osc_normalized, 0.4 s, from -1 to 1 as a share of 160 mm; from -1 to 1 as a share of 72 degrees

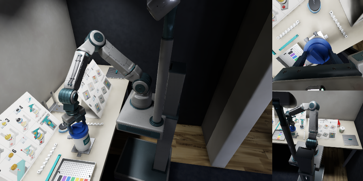R 333 361 172, 1 0 -100, -34 -94 0, 75. Base. Camera -132 837 879, 21 -77 -61, -96 -28 1

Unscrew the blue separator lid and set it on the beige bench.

[0.000, -0.001, 0.003, -0.006, 0.001, 0.653, -0.18, 0.000, 0.000, 0.000]
